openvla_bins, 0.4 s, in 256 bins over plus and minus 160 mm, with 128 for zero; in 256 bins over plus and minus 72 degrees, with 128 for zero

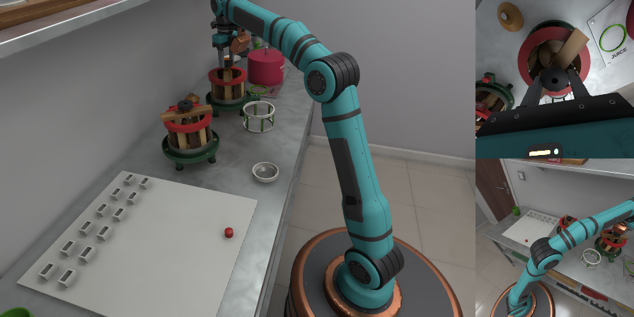R -45 -403 1242, 3 78 63, 66 -48 58, 50. Base. Camera 1499, -2 -78 -62

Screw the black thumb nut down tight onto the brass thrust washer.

128 128 128 128 128 128 148 128 128 128
